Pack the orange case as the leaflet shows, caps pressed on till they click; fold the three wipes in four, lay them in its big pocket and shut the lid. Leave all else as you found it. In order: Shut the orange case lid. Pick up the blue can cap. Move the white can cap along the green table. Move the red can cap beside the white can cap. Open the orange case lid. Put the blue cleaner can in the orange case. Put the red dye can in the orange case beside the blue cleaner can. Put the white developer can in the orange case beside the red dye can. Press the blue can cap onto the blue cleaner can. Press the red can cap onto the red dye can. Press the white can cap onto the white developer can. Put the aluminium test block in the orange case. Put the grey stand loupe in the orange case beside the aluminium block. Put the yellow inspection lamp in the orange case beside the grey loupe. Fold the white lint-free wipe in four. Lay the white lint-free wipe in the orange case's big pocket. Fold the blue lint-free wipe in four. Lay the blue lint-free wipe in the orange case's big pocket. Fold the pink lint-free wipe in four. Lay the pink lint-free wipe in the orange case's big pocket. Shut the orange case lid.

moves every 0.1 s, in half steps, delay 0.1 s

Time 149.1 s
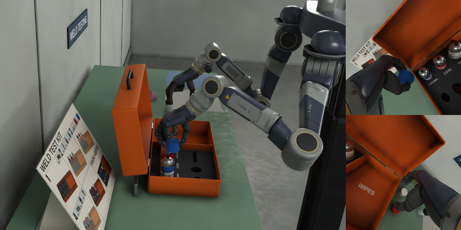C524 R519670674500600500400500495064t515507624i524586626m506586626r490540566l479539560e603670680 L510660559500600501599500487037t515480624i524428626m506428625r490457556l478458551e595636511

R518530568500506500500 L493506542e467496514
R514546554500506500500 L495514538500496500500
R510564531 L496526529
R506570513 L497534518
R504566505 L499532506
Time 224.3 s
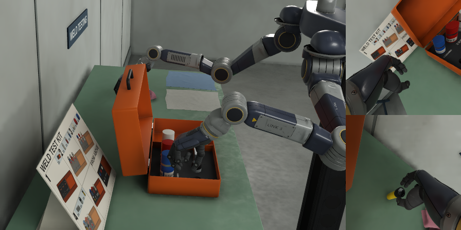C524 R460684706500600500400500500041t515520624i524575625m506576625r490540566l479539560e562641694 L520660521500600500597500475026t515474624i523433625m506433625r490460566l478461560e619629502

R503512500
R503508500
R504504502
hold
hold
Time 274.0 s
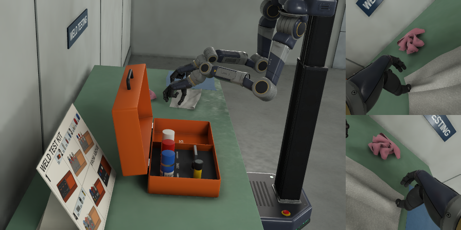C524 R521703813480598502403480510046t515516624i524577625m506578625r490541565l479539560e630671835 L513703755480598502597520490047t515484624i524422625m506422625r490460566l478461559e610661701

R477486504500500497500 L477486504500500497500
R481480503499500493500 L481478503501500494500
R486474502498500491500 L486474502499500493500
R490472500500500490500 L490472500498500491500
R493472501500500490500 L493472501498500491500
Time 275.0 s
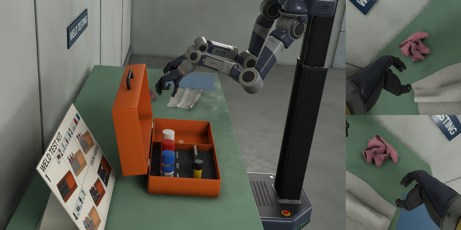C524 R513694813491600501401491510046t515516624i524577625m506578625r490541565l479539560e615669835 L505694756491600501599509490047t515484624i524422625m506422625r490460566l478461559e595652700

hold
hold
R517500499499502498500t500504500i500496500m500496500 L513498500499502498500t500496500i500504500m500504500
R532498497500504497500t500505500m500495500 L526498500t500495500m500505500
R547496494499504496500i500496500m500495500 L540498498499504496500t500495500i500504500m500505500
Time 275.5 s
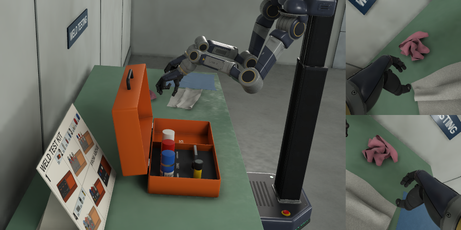C524 R515694813492600500401492511043t515518624i524576625m506576625r490541565l479539560e615669835 L506693755492600501599508489044t515483624i524424625m506424625r490460566l478461559e595652700

R559496495499506496500t500506499m500498499l500500499 L547498497501508494500i500501500m500501500e520506483
R563498494501508494500t500501500i500499500m500499500 L550498498499508493500t501490499i499505500m500504499r500500498l501500498
R562498493499508493500t500505499i500497500m500497499 L550498498499508493500t500498500i500501500m500502500r499500500l501500500
R560500494499506493500t500498500i500501500m500501500 L550502498498508494500t500492499i500504500m500505499r500500498l500500499
R561504496501506494500i500500501m500500501l501500500 L548506499499508496500t499504500i500499500m500499500r500500501l500500501
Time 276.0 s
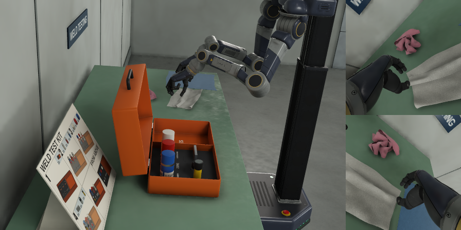C524 R531693812497600500402497518033t515524624i524572625m506571625r490541565l478539559e625671835 L519693755497600501598503482031t516475624i523429625m506429625r490460565l479461559e602655696

R561510496499508496500t500497501i500501500m500501501 L547510497499508496500
R559514495499508496500 L547516497499506496500m500497501
R553518495500506497500 L541518500499506498500r500500501e536512496
R543522495500506500500 L533518499500506500500e530508496
R532520497 L524516501
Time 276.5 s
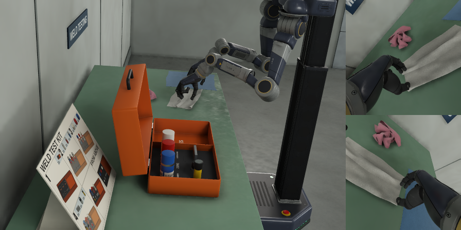C524 R547698810500600500403500525036t515521625i524572625m506572626r490541565l479539559e641671836 L532698754499600500597500475035t514478624i523428625m506428625r490460566l479461559e614660695

R522512498500502500500 L517510502500502500500
R512504498 L510504500
hold
R501500502
hold
hold
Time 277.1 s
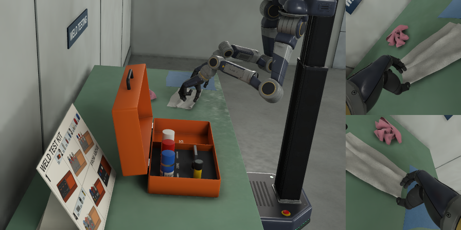C524 R550699810500600500403500525036t515521625i524572625m506572626r490541565l479539559e644671836 L534699754499600500597500474035t514478624i523428625m506428625r490460566l479461559e617661695

hold
R501506502 L503506500
R500512500 L503514500
R500520500 L503520500
R500524500 L504522499
R501524502 L503522497
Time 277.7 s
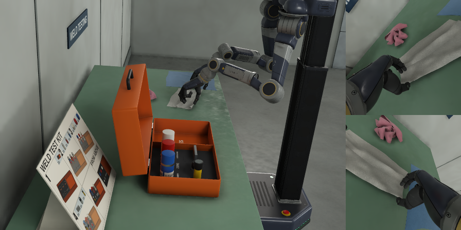C524 R550703810500600500403500525036t515521625i524572625m506572626r490541565l479539559e644671836 L534703754500600500597500474035t514478624i523428625m506428625r490460566l479461559e618662696

R498520501 L503520497
R500516500 L503516500
R500510500 L503510500
hold
hold
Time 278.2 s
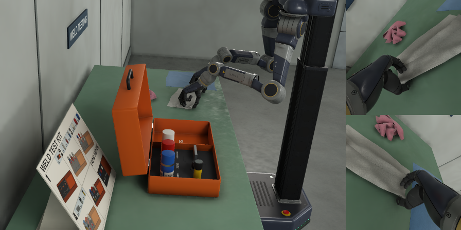C524 R549707810499600500403499525036t515521625i524572625m506571625r490541565l479539559e645671836 L534707754499600500597501474035t514478624i523428625m506428625r490460566l479461559e620663697

hold
Rt500506499i500496500m500496500 Lt501496500i500504500m500505500
Rt500506499
Rt500506500i500496500m500496500
Rt500503500i500496500m500496500 Lt500497500i500504500m500504500
Rt500502500i500496500m500496500 Lt500497500m500504500
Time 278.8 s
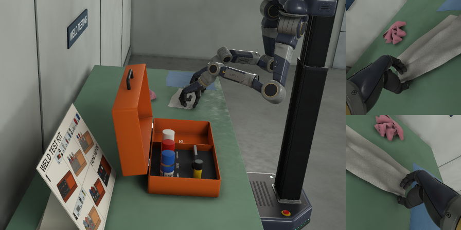C524 R549707810499600500403499526027t515527624i524568625m506567625r490541565l479539559e645671836 L534707754499600500597501474027t515474624i523432625m506432625r490460566l479461559e620663697

Rt500504500i500496500 Li500503500m500504500
Ri500496500m500496500 Lt500497500i500503500m500504500
Rt500503500i500496500 Lt500497500i500503500m500504500
Rt500504500i500496500m500496500 Lt500496500i500503500m500504500
Rt500504500i500496500m500496500 L502504499t500496500i500503500m500504500
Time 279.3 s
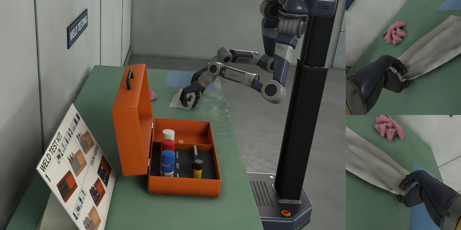C524 R549707810499600500403499526018t515530624i524563625m506562625r490541565l479539559e645671836 L534707754499600500597501474019t515471624i523437625m506438625r490460566l479461559e620663697

Rt500505500i500496500 Lt500496500i500503500m500504500
Rt500506500i500495500m500496501 Lt500495500i500504500m500504500
Rt500506500i500495500m500496501 L500504500t500494500m500504500
Rt500507499i500495500m500496500 Li500504500m500505500
Rt500508499i500494500m500495500 Lt500492499i500504500m500505500
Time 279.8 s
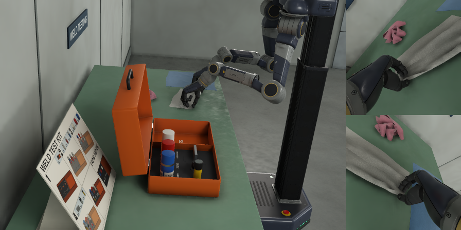C524 R549707810499600500403499525009t515533625i524558626m506556626r490541565l479539559e645671836 L534707754500600500597500474012t515469625i523441625m506443625r490460566l479461559e620663697

Rt500508499i500494500m500495500 Lt500492499i500504500m500505500
Rt500504499i500493499m500495500 Lt500492499i500504500m500505500
Rt500502499i499498499m500494500 Lt500493499i500504500m500505500
Rt500505499i499498499m500496500 Lt500492499i500505500m500506499
Rt501516496i498493498m500496497 Lt500497499i500505500m500501499
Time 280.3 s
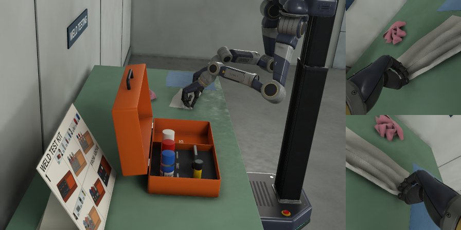C524 R549706810499600500403499526003t515534625i524553626m506550626r490541565l479539559e645671836 L534706754499600500597501474003t516465625i523446626m506449626r490460566l479461559e620663697

Rt502525491i497489496m499493494r500500497l500500497 Li500506499
Rt503532487i496485494m499489493 Lt500491498i499503499m499504499
Rm499488493 Lt501481494i498506497m499509496r500500498l500500498
Rr500500497l501500498 Lt502472489i497510495m499513493r500500497
Rl501501498 Lt503470487i497511494m498514492l501500497
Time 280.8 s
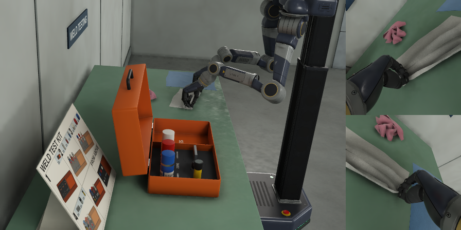C524 R549706810499600500403499525000t517537625i523550625m508551625r490541563l479539556e645671836 L534706754499600500597501474000t516461625i523451625m506451625r490460565l479461559e620663697

Rr500500497l501501498 Lt502476489m498512493r500500497
Rr500500497l500500498 Li497509496m497511494r500500497l501499498
Rl500500498 Ll501500498
Rr500501497l500500498 Lr500500497l500500498
Rl500501498 Ll500500498
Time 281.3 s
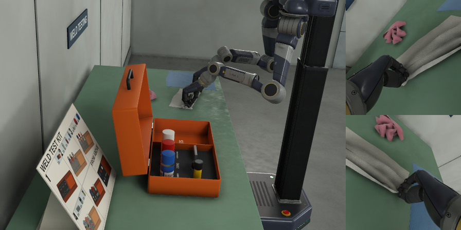C524 R549706810499600500403499525000t517537625i523550625m508551625r490540559l479540553e645671836 L534707754499600500597501474000t515454623i524451625m505452625r490460561l479460555e620663697

R501504502 L500500500r500499497l500500498
R501496502r499501499 L500492500l500499498
R500488503l500501499 L498484501r500499498l500499498
R497478503r499501499 L497474503
R497472503r500501499 L497472503r499499499l500499499
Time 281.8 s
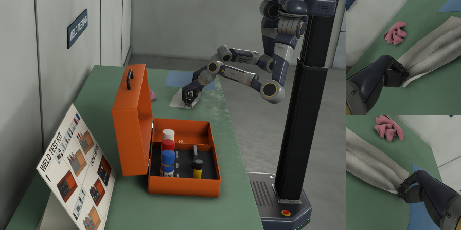C524 R548705810500600500403500525000t517538625i523550625m508550625r490542556l478541551e644671836 L534705754500600500597500475000t515453622i524451625m505454624r490459557l479459552e619662696

R498474501 L497476503r499499499l500499499
R498482501 L498482501
R498488501 L498486501m500507495r500499499
R498492501 Lr500498499
Lt502483492i496510496m500506496l500500499
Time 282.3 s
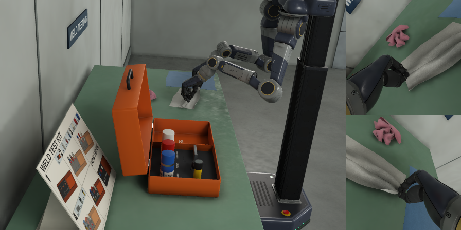C524 R547700811500600500403500525000t517538625i523550625m508550625r490543556l478542551e642671836 L533699754500600500597500475000t515453622i524451625m505455623r490458556l478458551e616661696

Lt501492496i498505498m501502499r500499498l500499498
R503500500 Lt500501500i499501500m501498501r500499498
Lt499504501i500500499m501497502r499500500l501500500
Lt499503500i500501500m500497501r500501503l501501503
Lt499504500i500499500m499496501
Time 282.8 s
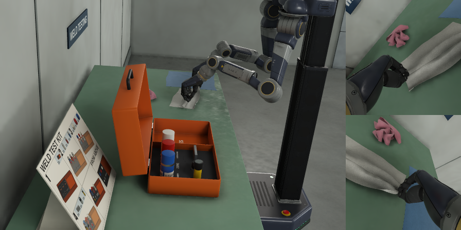C524 R547699811500600500403500525000t517538625i523550625m508550625r490543556l478542551e642671836 L533699754500600500597500475000t516455623i525449626m505453624r490457555l478458550e616661696

L506500501t499510501i501494501m500489502r500501504l501501503
L507500499500498500500t499519502i501485501m499479503r500502507l501502505e500498497
L510500500500496500500t499522501i501483501m499478502r500501504l501502506
L510502500500496500500i500487499m501485499
L511504501500496500500t500508500i499492499m501494499r500500502l500501504
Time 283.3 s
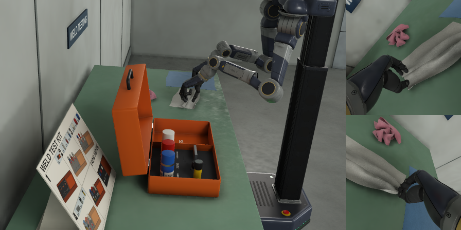C524 R547699810500600500403500525000t517538625i523550625m508550625r490543556l478542551e642671836 L534700754500600500597500476026t515474624i526434627m504432627r490459562l479461557e617661695

L511502501500496500500t500502500m502499499l500500502
L511502501500496500500t500500501i499498500r500500502
L510502500500496500500r500500502
L512502498500496500500t500499501
L512502498500496500500
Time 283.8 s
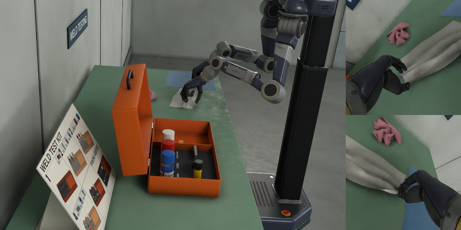C524 R547699811500600500403500525000t517538625i523550625m508550625r490543556l478542551e642671836 L536701754500600500598500480035t515478624i524429626m506429625r490459565l479461560e620663697

L510502500r500501501
L508502501500498500500
L506502501
L506500501498498501500
hold
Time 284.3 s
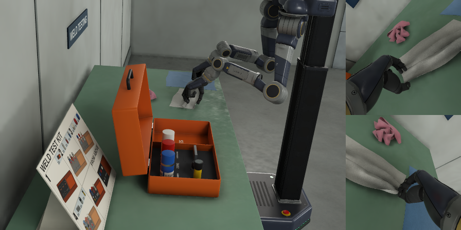C524 R547699811500600500403500525000t517538625i523550625m508550625r490543556l478542551e642671836 L538701754500600500598500482034t515478625i524429626m506429625r490460566l479461560e623664698

hold
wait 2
L501504502
L501510502
L503516500
L502518499
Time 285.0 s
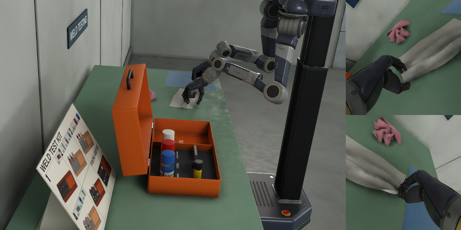C524 R547699811500600500403500525000t517538625i523550625m508550625r490543556l478542551e642671836 L538702754499600500598501483034t515478625i524429626m506429625r490460566l479461560e624664699

L502516499
L503514500
L503512500
L501508502
Li499501500
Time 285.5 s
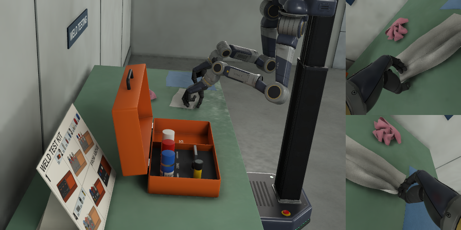C524 R547699811500600500403500525000t517538625i523550625m508550625r490543556l478542551e642671836 L538707754499600500598501483034t515478625i524429626m506429625r490460566l479461560e625665700

hold
Li499500499
hold
Lt501494500i500505500m500504500
Li500503500m500505500
Li500504500
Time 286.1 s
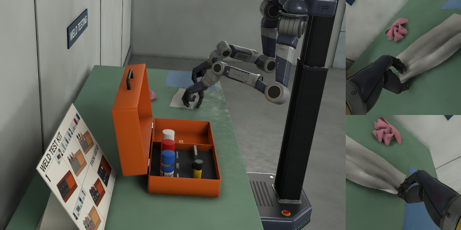C524 R547699811500600500403500525000t517538625i523550625m508550625r490543556l478542551e641671836 L538707754499600500598501483031t514477625i523431625m506431625r490460566l479461560e625665700

Lt501493499i500505500m500505500
Lt500493499m500505500
Li500504500
Lt500496500i500505500m500504500
Lt500497500m500504500
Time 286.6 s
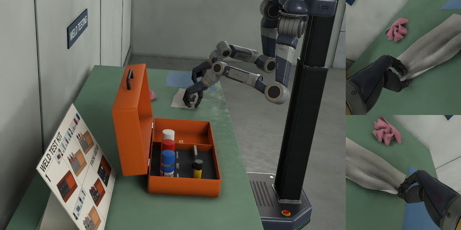C524 R547699811500600500403500525000t517538625i523550625m508550625r490543556l478542551e641671836 L538707754499600500598501483017t515469624i523437625m506438625r490460566l479461560e625665700

Lt500496500i500504500m500504500
Lt500495500i500505500m500504500
Lt500495500i500505500m500504500
Lt500494500i500505500m500504500
Lt500493499i500506499m500505500
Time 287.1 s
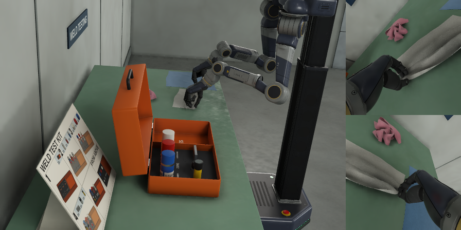C524 R547699811500600500403500525000t517538625i523550625m508550625r490543556l478542551e641671836 L538707754499600500598501483008t515466625i524443626m506444625r490460566l479461560e625665700

Lt500493499i500506500m500505500
Lt500492499i500506500m500505500
Lt500497499i500506499m500505500
Lt501491497i499505498m500504498
Lt502480493i497509496m499509495r500500497l500500498
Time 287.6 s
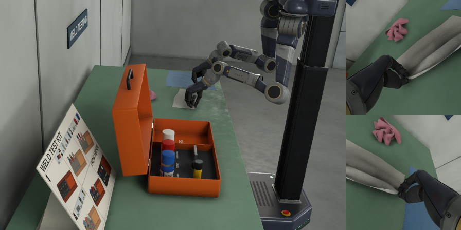C524 R547699811500600500403500525000t517538625i523550625m508550625r490543556l478542551e641671836 L538706754499600500598501483001t515465626i525450626m506448626r490460566l479461560e625665700

Lt503471488i496511495m499512493
Lt503470488i496512495r500500497l501500497
Lr500500497
L502506499t503472488r500500497l501499498
Lr500500497l500500498
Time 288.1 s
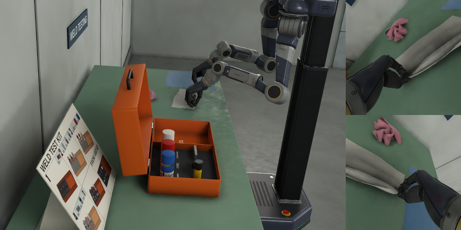C524 R547699811500600500403500525000t517538625i523550625m508550625r490543556l478542551e641671836 L538706754499600500598501483000t515462625i524451625m508449625r490460562l479461556e625665700

Lt503471487m497512493r500500497l500500498
Ll500500498
R500498500 L502506499r500499497l500499498
R496492501500498500500 L500498500l500499498
R490482500500496500500 L497486500l500499498
R484474500500494500500 L494470499r500499499
R482468500500492500500 L493458501l500499499
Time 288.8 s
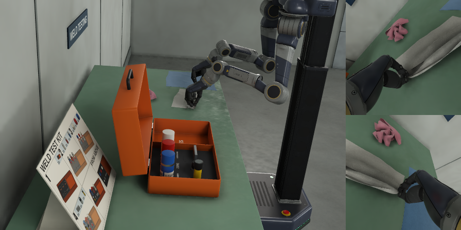C524 R546698811500600500403500524000t517538625i523550625m508550625r490543556l478542551e640672836 L538705754499600500598501483000t515461625i524451625m509449625r490459557l478459552e624665699

R480466501500490500500 L491456502500498500500r500499499l500499499e469486487
R476468502500490500500 L490458500r499499499
R473470502500492500500 L486458499500496500500r499499499
R474470500500494500500 L483458498502494499500r499498499
R476468502500494500500 L482460500500494500500
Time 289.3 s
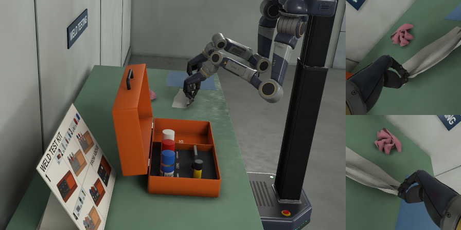C524 R539689811500600500401500516000t517538625i523550625m508550625r490543556l478542551e631671835 L535694754500600500599500485000t515461625i524451625m508449625r490458556l478458551e617662697

R474468500498492501500 L483460501500494500500
R474470500498492501500 L484460500500494500500
R476470502500492500500 L483460498500494500500
R477468501500492500500 L483460498500494500500
R477466501500492500500e458490506 L484460500500494500500
